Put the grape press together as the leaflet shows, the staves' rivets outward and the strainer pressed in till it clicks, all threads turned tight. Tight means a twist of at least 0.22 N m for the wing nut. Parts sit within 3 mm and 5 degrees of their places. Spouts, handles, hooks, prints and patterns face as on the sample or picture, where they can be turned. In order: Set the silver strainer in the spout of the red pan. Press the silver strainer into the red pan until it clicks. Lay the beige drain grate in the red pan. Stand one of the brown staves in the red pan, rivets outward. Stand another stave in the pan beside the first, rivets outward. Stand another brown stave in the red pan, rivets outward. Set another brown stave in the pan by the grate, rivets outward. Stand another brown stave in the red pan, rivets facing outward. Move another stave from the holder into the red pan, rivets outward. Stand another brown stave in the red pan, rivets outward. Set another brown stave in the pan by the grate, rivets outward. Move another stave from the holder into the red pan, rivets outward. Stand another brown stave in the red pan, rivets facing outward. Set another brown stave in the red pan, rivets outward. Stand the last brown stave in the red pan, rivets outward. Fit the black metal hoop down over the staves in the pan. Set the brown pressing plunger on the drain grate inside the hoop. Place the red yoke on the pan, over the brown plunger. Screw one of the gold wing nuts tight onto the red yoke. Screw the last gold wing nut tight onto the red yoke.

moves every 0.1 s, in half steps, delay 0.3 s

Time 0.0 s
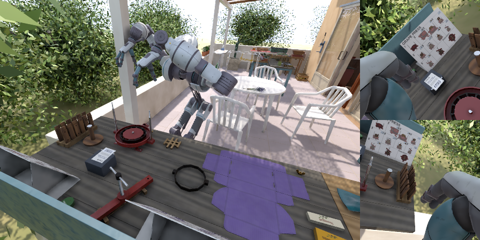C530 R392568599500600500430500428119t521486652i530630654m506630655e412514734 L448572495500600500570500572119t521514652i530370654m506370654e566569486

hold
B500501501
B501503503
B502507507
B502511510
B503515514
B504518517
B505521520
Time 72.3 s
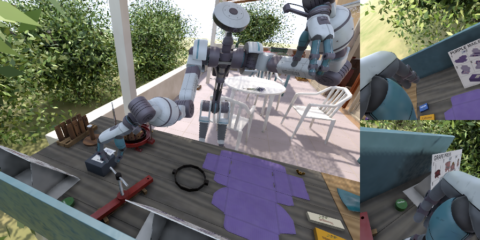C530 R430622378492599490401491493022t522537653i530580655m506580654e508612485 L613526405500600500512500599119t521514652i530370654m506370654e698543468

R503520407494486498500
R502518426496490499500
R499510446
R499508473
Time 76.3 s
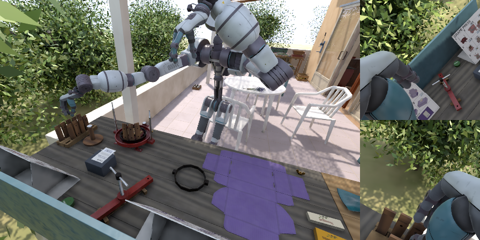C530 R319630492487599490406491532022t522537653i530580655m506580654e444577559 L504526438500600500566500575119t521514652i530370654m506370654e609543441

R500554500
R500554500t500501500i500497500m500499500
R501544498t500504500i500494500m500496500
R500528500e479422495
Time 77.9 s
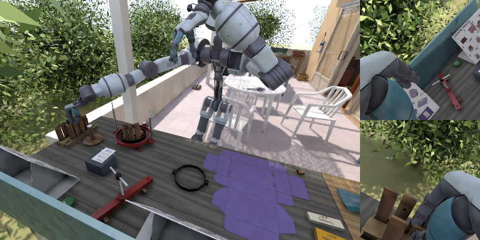C530 R319647495487599490406491533005t522543653i530568654m506569654e441569560 L504526438500600500566500575119t521514652i530370654m506370654e609543442

R500472500i500490496m500495498
R503462502
R503432499
R508410498
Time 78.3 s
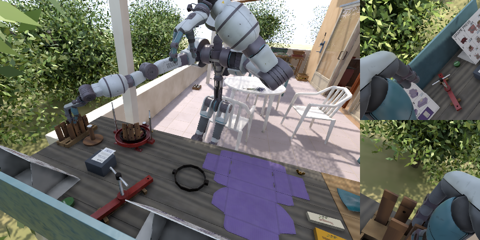C530 R318645495487599490406491533003t521545652i529568654m506570654e442572560 L504526438500600500566500575119t521514652i530370654m506370654e609543442

R526402498
R546406497501502498500
R569422495
R589438491
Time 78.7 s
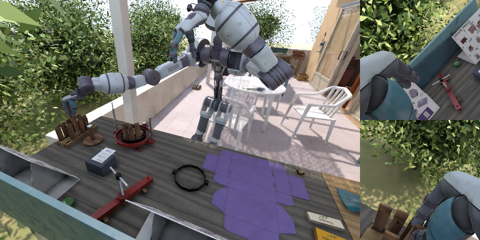C530 R319630495487599489406491533003t521545653i530568654m506570654e445584561 L503526438500600500566500575119t521514652i530370654m506370654e609543442

R604458490
R609466490e545570502
R609470490501502498500e536560511
R609470490e539548503
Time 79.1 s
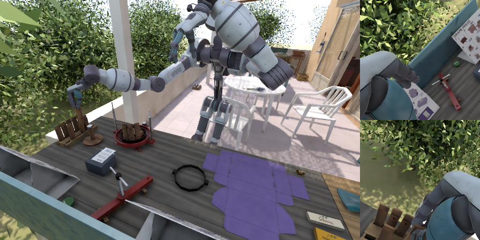C530 R335615494487599489406491533003t521545653i530568654m506570654e454596558 L503526438500600500566500575119t521514652i530370654m506370654e609543442

R610470489
R611472487
R610472489502502497500
R610470489e528526498
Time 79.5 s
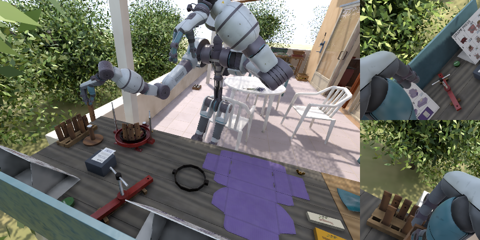C530 R358608492486598489406491534003t521545653i530568654m506570654e464610559 L503526438500600500566500575119t521514652i530370654m506370654e609543441

R610470489e518522505
R609472490e518518503
R607468489501502498500e514512500
R608468487e533508484
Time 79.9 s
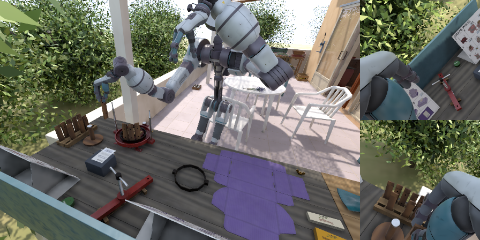C530 R381601490486598489407491535003t521545653i530568654m506570654e473618557 L504526437500600500566500575119t521514652i530370654m506370654e609543442

R610470489e579510453
R611470487e615506431
R613472488504502498500e623500432
R607478489e614498445
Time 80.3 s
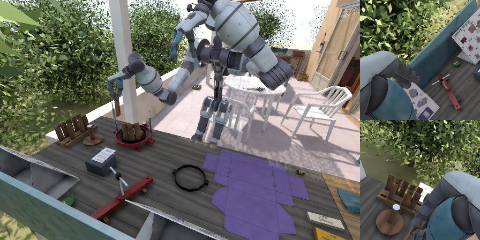C530 R401596488486598489407490535003t521545653i530568654m506570654e478622557 L503526438500600500566500575119t521514652i530370654m506370654e609543442

R594496490503502499500e599506466
R576520492e576516489
R553548493e547532516
R535574495e520546538
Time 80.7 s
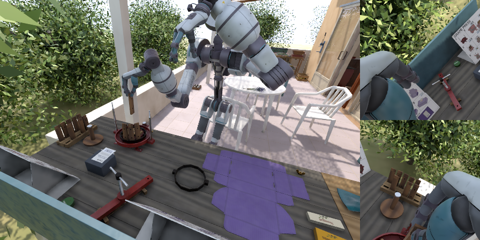C530 R427590486487599489407491536003t521545653i530568654m506570654e502623545 L504526437500600500566500575119t521514652i530370654m506370654e609543442

R516598499e493556559
R504606498e477556569
R498604499e467550572
R500594500e466540567
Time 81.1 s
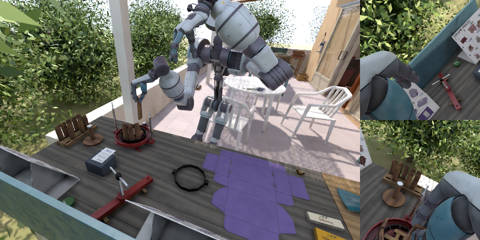C530 R437601485486599490407491536003t521545653i530568654m506570654e513630548 L504526438500600500566500575119t521514652i530370654m506370654e609543442

R500572500e469528552
R500546500e479518534
R500522500e489508516
R501506498
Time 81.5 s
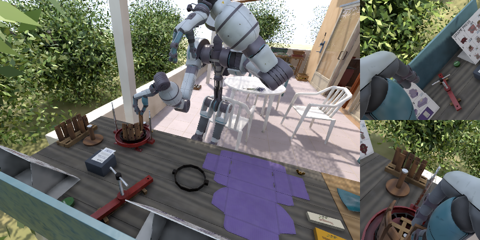C530 R437622485486599491407490536003t521545653i530568654m506570654e507640562 L503526438500600500566500575119t521514652i530370654m506370654e609543442

hold
L500502500
R499504502499502497500
R497512501499510494500e516496487
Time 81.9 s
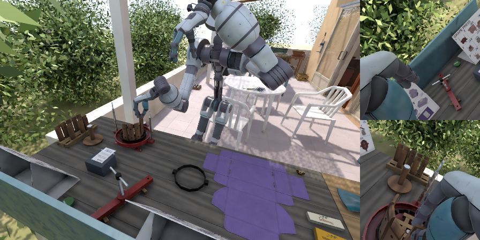C530 R437626485486599491407491536003t521545653i530568654m506570654e504643567 L503526438500600500566500575119t521514652i530370654m506370654e609543442

R496522499499514494500e524496483
R497528498e512502496
R500530500e493508514
R499530502e482510522
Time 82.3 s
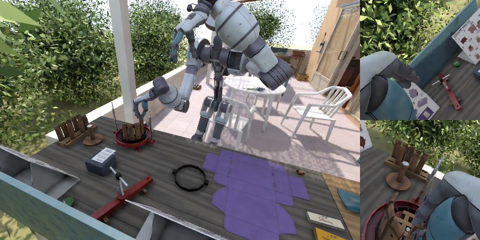C530 R437627485488599490408493539003t521545653i530568654m506570654e506642566 L503526438500600500566500575119t521514652i530370654m506370654e609543442

R499530502500500500500e484508520
R500528500e486508517
R501520498e488504514
hold
